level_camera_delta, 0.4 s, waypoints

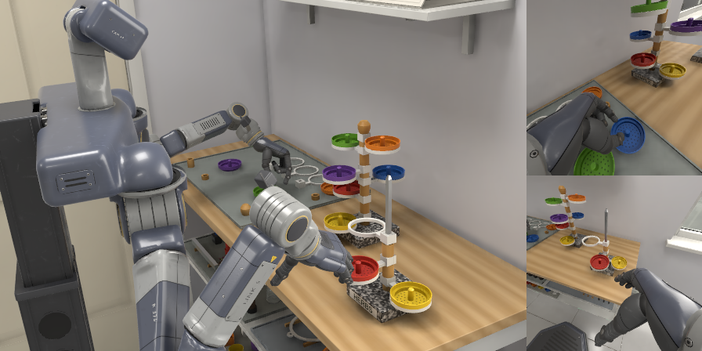R 38 558 923, -28 87 41, 90 9 43, 96, tips 15 -12 123, 21 106 124, 4 106 125, -13 107 122, -28 104 102. L 0 691 1673, 3 88 -47, -100 0 -7, 11, tips 15 -28 124, 16 -66 125, 6 -43 74, -10 -40 66, -21 -39 60. Base. Camera 1631, -3 37 93, 100 7 0

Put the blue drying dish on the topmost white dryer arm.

R500500500500500500500t500500500 L501540480500501500494t500496500i500504500m500500500r500500500l500499500 B500500500
